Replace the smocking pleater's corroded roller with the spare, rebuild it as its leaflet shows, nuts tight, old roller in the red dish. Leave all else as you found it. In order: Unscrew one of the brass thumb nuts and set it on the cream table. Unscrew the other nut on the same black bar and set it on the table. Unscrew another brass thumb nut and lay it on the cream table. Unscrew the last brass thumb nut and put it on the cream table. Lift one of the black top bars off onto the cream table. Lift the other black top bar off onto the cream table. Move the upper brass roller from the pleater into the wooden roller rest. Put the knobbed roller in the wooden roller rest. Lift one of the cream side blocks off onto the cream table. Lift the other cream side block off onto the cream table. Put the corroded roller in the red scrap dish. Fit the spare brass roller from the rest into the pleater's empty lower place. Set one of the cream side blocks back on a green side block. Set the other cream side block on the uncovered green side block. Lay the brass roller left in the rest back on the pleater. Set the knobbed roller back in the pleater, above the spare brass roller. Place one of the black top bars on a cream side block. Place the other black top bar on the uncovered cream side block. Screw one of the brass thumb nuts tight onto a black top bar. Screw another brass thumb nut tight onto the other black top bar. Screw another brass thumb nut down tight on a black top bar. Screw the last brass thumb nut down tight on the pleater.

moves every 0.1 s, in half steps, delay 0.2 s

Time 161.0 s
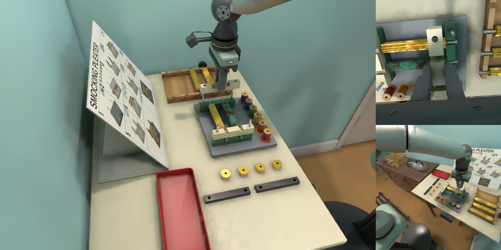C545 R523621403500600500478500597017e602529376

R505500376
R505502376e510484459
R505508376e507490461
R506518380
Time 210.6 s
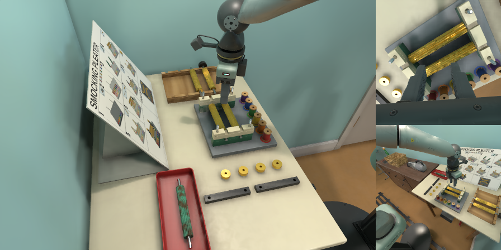C545 R522622405500600500543500590034e600531373

R462510616500568500500
R464516615501566502500
R464524608501564502500
R468528598500560500500
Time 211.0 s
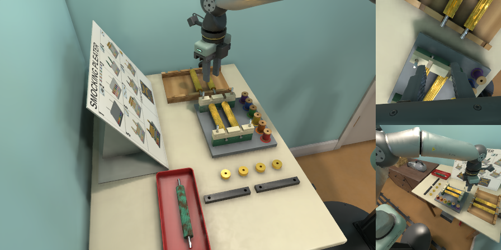C545 R513624431500600500582500557034e589546385

R473526579500548500500
R482518555501534502500
R490510529503518501500
R496504512501506502500
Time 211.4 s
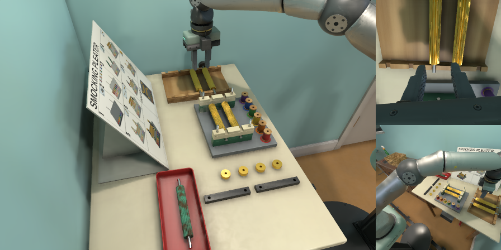C545 R508630448500600499597500523034e582567397

hold
hold
hold
R495522503
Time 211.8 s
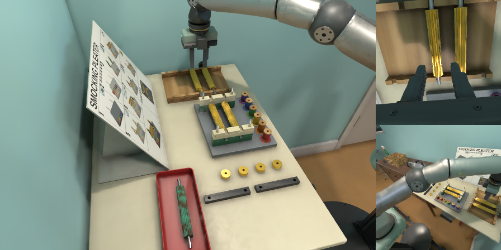C545 R507630450500600500598500520034e582569398

R491544505
R491562505
R495564503
R499558503500502500500
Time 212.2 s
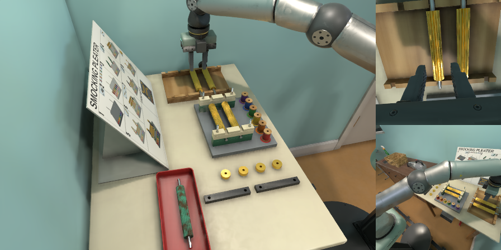C545 R506637450500600500598500521034e580574399

R500546500
R500532500
R500522500500500500494
hold
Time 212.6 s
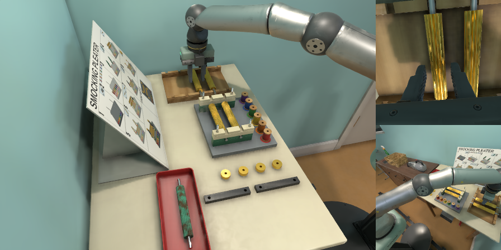C545 R506649450500600500598500520034e579577399

R500502500
hold
R500500500500500500472
hold
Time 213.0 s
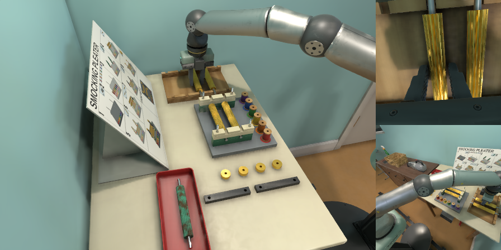C545 R506650451500600500598500520028e579578399

hold
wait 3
R500488500
R500474500
R498456501
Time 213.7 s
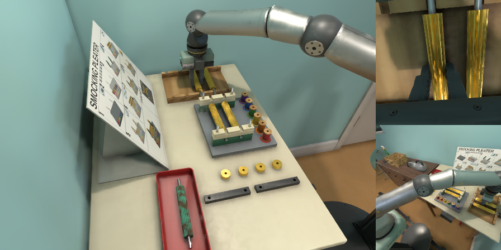C545 R506649450500600499598500520021e579578399

R500442500
R507424496
R514408485
R520406455502498499500
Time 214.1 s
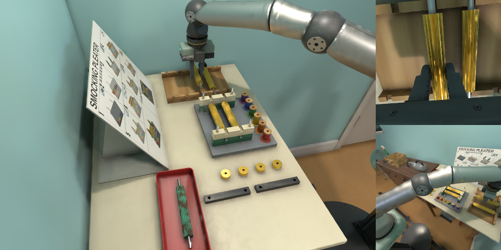C545 R506638450500600500598500520021e581573399

R526418426
R528446399
R529478385
R527494377
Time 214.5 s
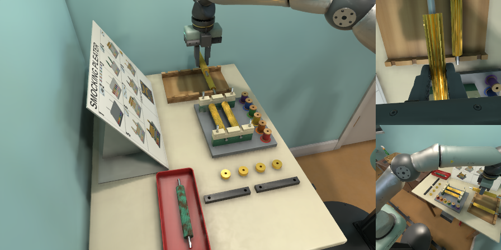C545 R512621432500600500598500521021e586550386

R527496377
R528496379500498500500
R528498379
R524496392
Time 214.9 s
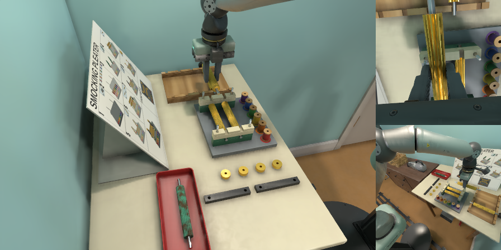C545 R518621405500600501598500521021e594534369

R520496409
R515498435
R509498457
R505498476
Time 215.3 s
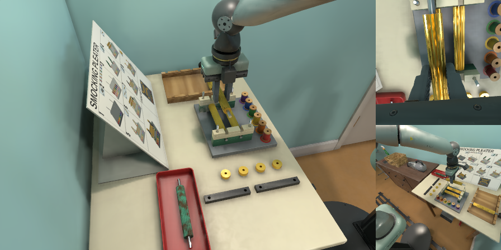C545 R522621387500600501598500521021e601527359

R502496487
hold
R500498500
hold
